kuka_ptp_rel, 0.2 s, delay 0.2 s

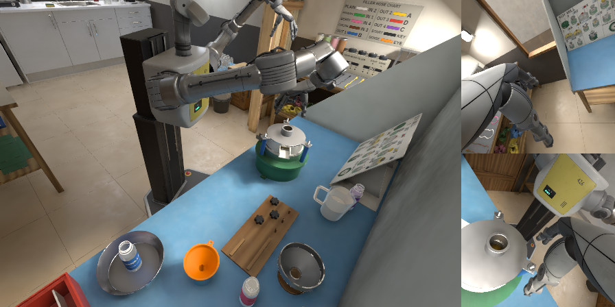R joints 109 29 -82 80 147 -101 -109, 527 31 1017, 0 0 -100, -100 -7 0, 94, tips 10 -4 134, 25 107 137, 7 106 135, -11 44 71. L joints -28 93 76 115 103 -98 25, 385 556 1196, 0 0 -100, -100 0 0, 104, tips 9 10 133, 25 -112 135, 7 -113 135, -11 -113 131. Torso joints 610. Base. Camera 502 -834 1464, -19 74 -65, 95 30 7

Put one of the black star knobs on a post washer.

R: PTP_REL {A1 -0.79, A2 6.35, A3 -0.82, A4 3.76, A5 0.06, A6 0.21, A7 0.11}
R: GRIP(66.4)
R: SET_thumb({thumb_x 1.1, thumb_y 7.1, thumb_z 0.2})
R: SET_index({index_x -0.1, index_y -6.1, index_z 0.2})
R: SET_middle({middle_x 0.0, middle_y -7.0, middle_z 0.0})
L: PTP_REL {A1 -0.02, A2 -0.01, A3 -0.07, A4 -0.12, A5 -0.02, A6 0.05, A7 -0.12}
